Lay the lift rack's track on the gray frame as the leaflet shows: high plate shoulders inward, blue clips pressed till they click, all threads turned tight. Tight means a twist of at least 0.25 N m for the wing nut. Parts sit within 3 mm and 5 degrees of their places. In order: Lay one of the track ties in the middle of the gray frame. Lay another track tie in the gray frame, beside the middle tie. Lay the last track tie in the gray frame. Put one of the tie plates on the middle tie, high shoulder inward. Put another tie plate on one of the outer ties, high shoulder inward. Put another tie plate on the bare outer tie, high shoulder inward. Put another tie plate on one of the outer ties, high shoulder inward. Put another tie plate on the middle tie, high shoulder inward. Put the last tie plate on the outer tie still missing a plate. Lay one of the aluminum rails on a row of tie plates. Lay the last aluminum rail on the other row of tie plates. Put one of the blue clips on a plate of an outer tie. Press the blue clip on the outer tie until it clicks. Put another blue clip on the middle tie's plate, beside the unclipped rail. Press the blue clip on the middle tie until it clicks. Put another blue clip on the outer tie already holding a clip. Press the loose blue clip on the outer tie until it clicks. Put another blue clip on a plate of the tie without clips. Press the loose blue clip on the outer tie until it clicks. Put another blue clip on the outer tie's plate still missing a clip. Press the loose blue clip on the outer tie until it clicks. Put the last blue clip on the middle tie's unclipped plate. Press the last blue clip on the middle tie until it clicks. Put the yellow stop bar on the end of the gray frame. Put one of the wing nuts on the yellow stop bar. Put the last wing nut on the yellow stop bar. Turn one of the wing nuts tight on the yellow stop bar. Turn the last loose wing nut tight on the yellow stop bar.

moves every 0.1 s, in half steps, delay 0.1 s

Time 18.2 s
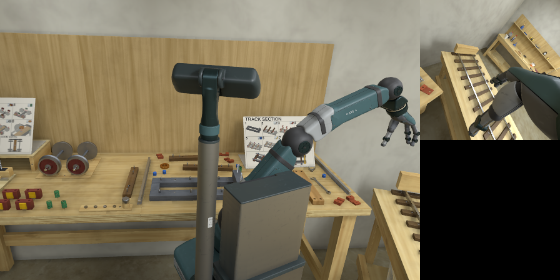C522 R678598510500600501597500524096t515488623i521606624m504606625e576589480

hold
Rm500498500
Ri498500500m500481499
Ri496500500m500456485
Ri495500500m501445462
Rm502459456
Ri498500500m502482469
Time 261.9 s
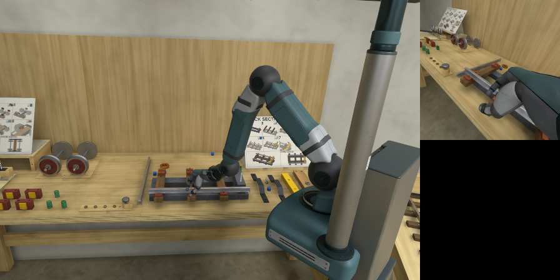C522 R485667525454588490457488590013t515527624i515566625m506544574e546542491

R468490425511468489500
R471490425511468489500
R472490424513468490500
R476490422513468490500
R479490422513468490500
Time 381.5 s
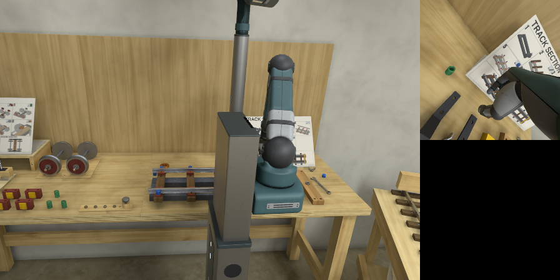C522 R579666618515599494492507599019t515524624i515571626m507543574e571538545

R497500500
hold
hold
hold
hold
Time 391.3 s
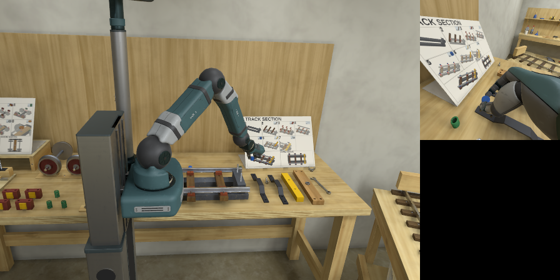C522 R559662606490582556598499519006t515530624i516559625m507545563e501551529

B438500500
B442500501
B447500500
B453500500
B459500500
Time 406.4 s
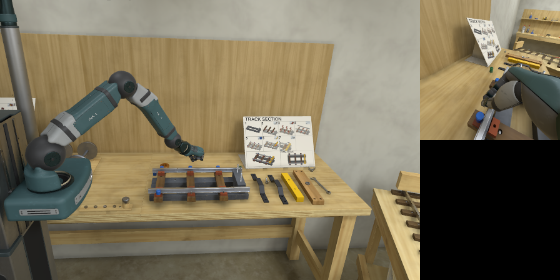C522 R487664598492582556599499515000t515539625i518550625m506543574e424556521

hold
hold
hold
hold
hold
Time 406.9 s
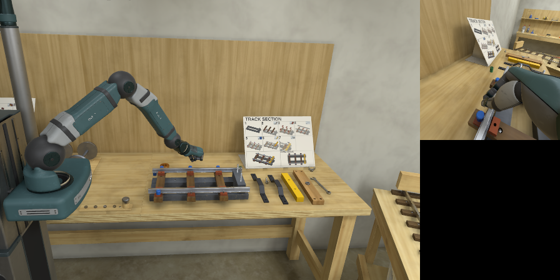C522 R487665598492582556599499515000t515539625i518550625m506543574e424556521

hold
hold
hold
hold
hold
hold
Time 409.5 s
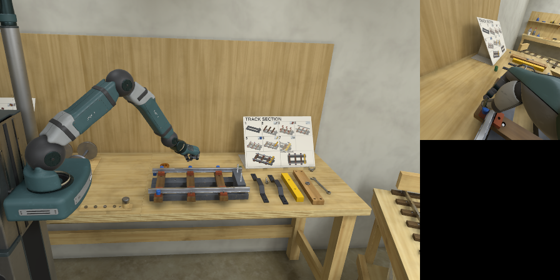C522 R480665600489586550597498525000t515536625i517553626m506543574e421554522

R418502519482470493500i499510498
R415502517483470491500
R417502515484470493500
R418510511484470493500i500501500
R419520510484468493500
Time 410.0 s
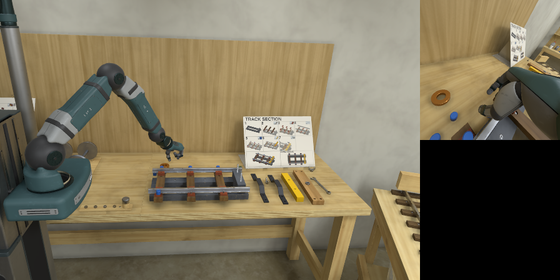C522 R459666603484593533587497550018t515524624i515570626m506543574e413550524

R425534507484470493500
R432546505487474493500
R450546504490482496500
R467540501494488497500
R484522501t501501501
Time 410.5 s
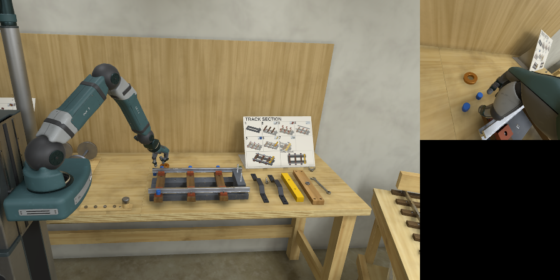C522 R441675604484597517572500569019t515523624i515571626m506543574e407552530

hold
hold
hold
R493510504500498500500
R487520510
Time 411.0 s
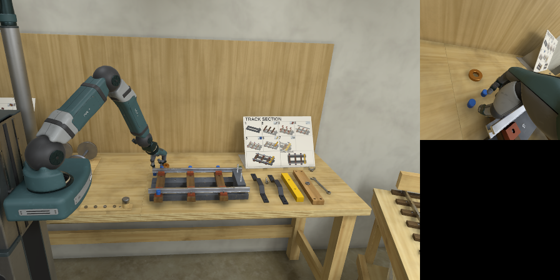C522 R439678604485598516570500571018t515524625i515571626m506543574e407553531

R484524513500496500500
R486524511
R487522510500498500500
R489526508500498500500
R493528504
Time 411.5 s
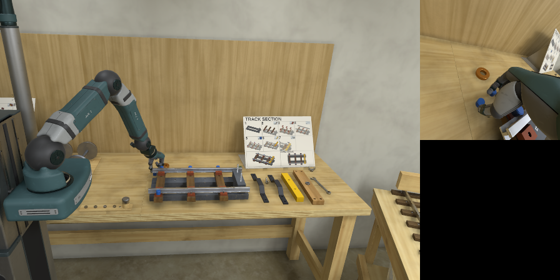C522 R436684607484598515568500573018t515524625i515571626m506543574e407558535

R497528500
R500516500
R500506500
hold
Rt500506500i500495500
hold
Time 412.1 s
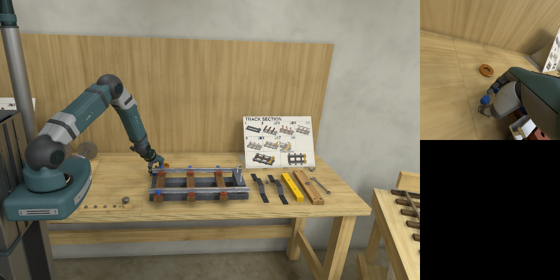C522 R435689607484598515568500573018t515524625i515571626m506543574e407562537

Rt500506500i500495500
Rt500506500i500495500
Rt500506500i500495500
Rt499506500i500495500
Rt500503499i500496499
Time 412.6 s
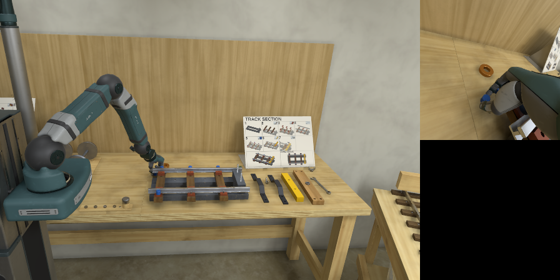C522 R435689607484598515568500573006t515532625i515564626m506543574e407562537

Rt501507497i501492497m500500498
Rt501512495i502487495m500500497
Rm500500497
Rt502513496m500500497
Ri502489497m500500497
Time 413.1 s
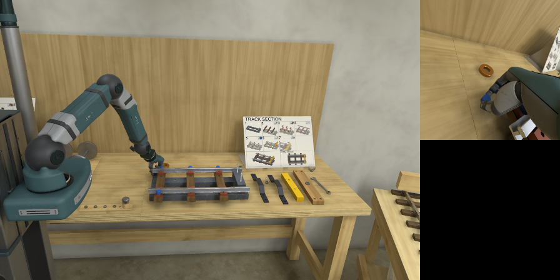C522 R435689607484598515568500573005t515533624i515562625m506544571e407562537

R500498500m500500497
R500486500t501513496m500500497
R501474499
R506466497i501488496m500500497
R511464497500502500500
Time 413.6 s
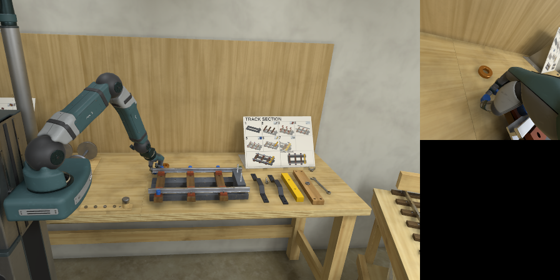C522 R435687607484598515568500573004t515534624i516563625m507544567e407560536

R516468496499504501500m500500497
R520470494500504500500
R520472492500504500500
R521472493500504500500m500501499
R521472493500504500500
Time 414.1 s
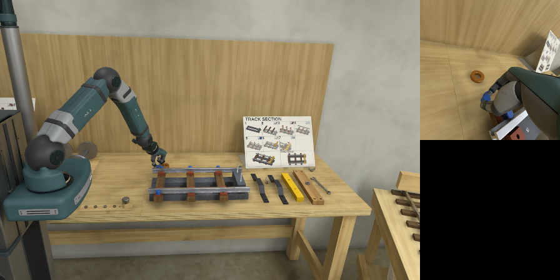C522 R439678606484597516570500571004t515534624i515562625m507544563e407554532

R521472493500504500500
R523474492500504500500
R524476490500504500500
R525478492500504500500
R527480490500506500500
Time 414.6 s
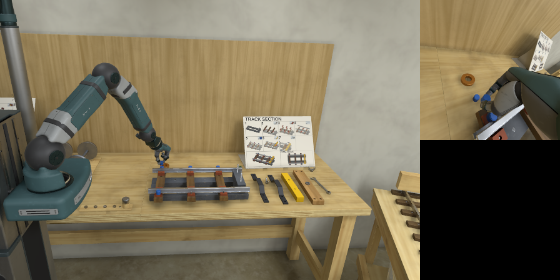C522 R445671604485598516573500569005t515534624i515562625m507545563e408550528

R528480489500506500500
R534482486500506500500
R545482480500508500500
R557484475500512500500
R562486469500512500500
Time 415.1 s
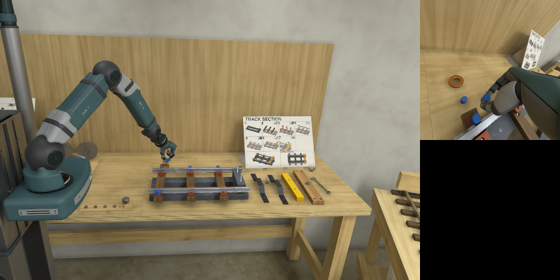C522 R453666601486598517577500564005t515534624i515562625m507545563e410548524

R564490468500512500500
R564492468500512500500
R564496465500514500500
R565498461500514500500
R567500456500514500500
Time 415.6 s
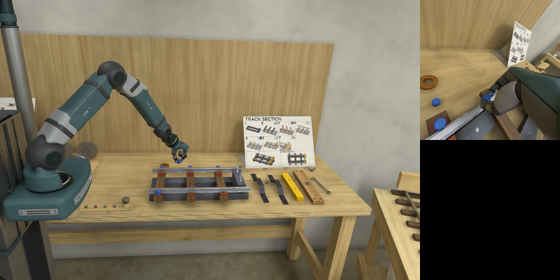C522 R470664593488597519584500555005t515534624i515562625m507545563e416548520

R571502452500514500500
R577504447500516500500
R584504437500518500500
R588502430500520500500
R587504423499520499500
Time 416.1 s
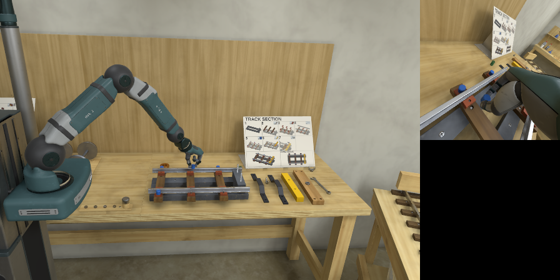C522 R489664581490597520591500542005t515534624i515562625m507545563e424550514

R584504420500518497500
R580504418499520499500
R575502420500520500500
R564504428500516500500
R550504439499512499500
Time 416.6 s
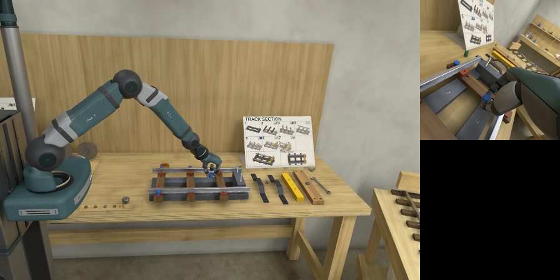C522 R510665561494597522597500526005t515534624i515562625m507545563e433553506

R538504451499510499500
R531504458500508500500
R527504462500508500500
R523504466500506500500
R518510473499506499500
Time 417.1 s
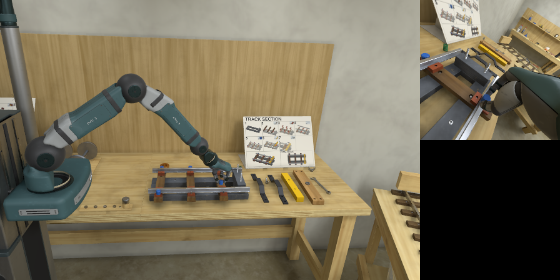C522 R520666549496598522599500517005t515534624i515562625m507545563e438555501

R514514480
R507510487
R503502494500502500500
hold
hold
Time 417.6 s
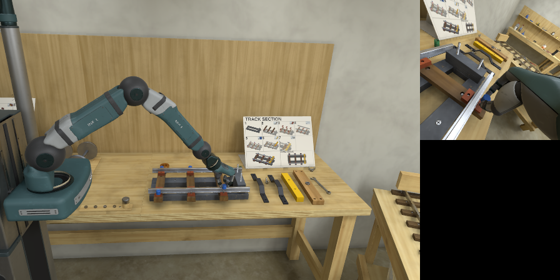C522 R523669544497598522599500514005t515534624i515562625m507545563e439556499

R499508501
R496514501501502499500
R497512503
R499506501500500500500
R500506500
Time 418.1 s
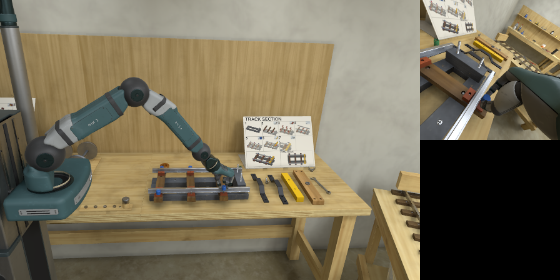C522 R523671545497597523599500513005t515534624i515562625m507545563e440557500

R500508500
R500510500
R500510500
R500512500
R500510500
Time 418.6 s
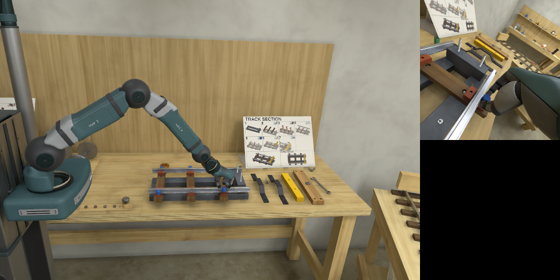C522 R523673545497597523599500513005t515534624i515562625m507545563e441559500

R500506500
R499502499
hold
hold
R503500500t501509498i501491498
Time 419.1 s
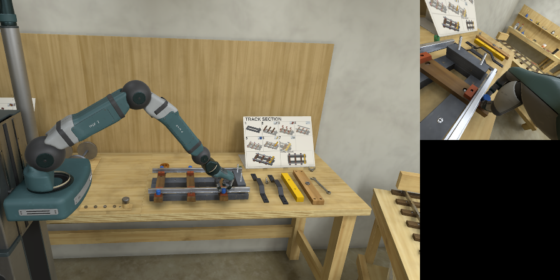C522 R523674545497597523599500513005t515534624i515563625m507545563e441560500

Rt500503499i500497499
Rt500499500i500501500
R501496499t500497500i500503500
R500490500t500496500i500504500
R500484500t500503499i500497499m500499511
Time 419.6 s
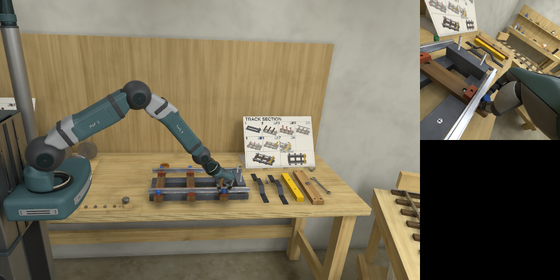C522 R523674545497597522599500513008t515531624i515564625m507545563e441560500

R501480499t501509498i501491498m500499510
R503480497500502500500t501514497i502487497m500500504
Rt500499500i500501500m499500504
R500496497t500501500i500500501m499500502
R499500499t499494502i499504502m500500503
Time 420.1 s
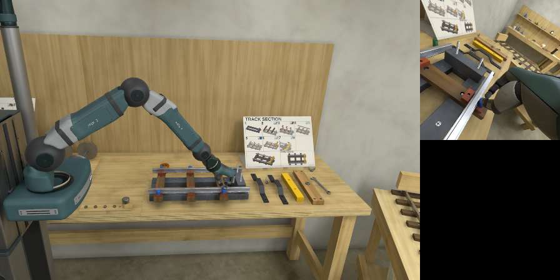C522 R523670544497597523599500513000t516540622i516556623m507544571e440557500

Rt500499500i499500500
Rt500501501i500498501m500500501
Rt500503501i500497501
Ri500496501
Rt500504500i501494500
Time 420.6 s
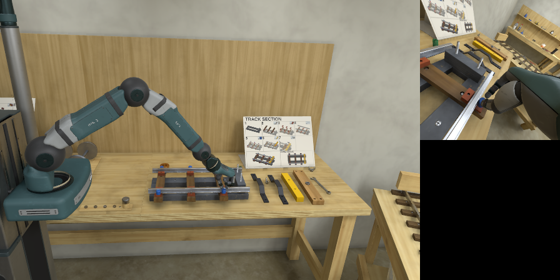C522 R523670544497597523599500513000t515537624i516558626m506543574e440557499

Rt500505500i501493499
Rt500504499i501494498
Rt501509497i502490496m500500498
R500502500m500500497
R500506500t500505499i500495499m500500497
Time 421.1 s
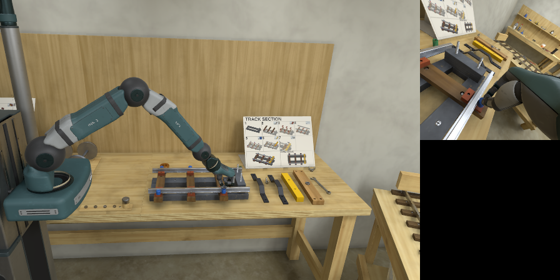C522 R523670544497597523599500513000t515541624i517552625m506544573e440557499

R500510500t500504499i500496499m500500497
R500514500500500500500m500500497
R500516500m500500497
R500520500t501508497i501494498
R500526500i501493498
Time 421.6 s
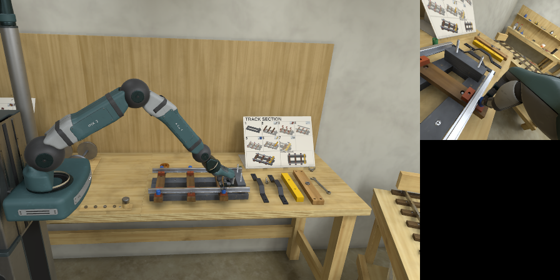C522 R523672544498597523599499513000t515540625i517550625m506544568e441558500

R500530500
R497532500
hold
R499526501
R499516501
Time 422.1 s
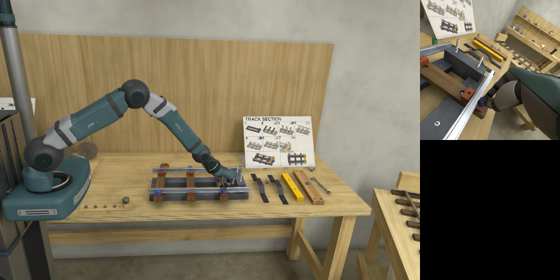C522 R524672544498597523599499513000t515539625i517550625m506544568e441559500

R499506501
R497494500
R497484500
R499474501t501509498
R500470500t501510497i501492497
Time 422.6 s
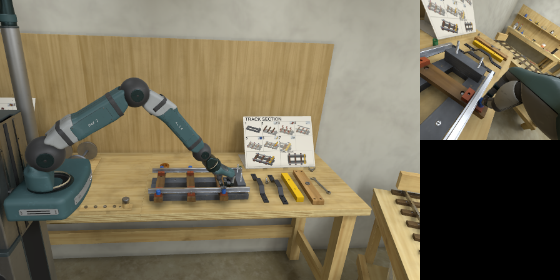C522 R523670544497597523599500513000t515540624i517551625m506544568e440557499

R500472500t501511497i502491497m500500499
R500476500t501512496i502489496m500501498
Rt501513496i502488496m500501498
Rt501512496m500501498
Rt501508498i501493498m500500497
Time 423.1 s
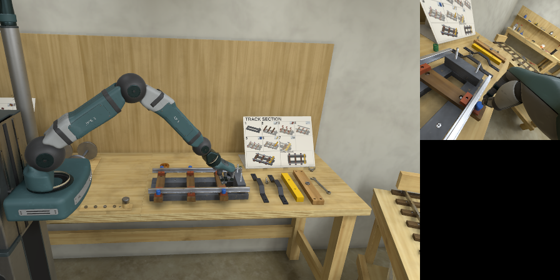C522 R523664544497597523599500513000t514541625i517550625m506545566e438554499

Rt501502499i500501500m500499501
Rt501502499i500502500m500499505
Rm500499507
Rm500500506
Rm500500504
hold
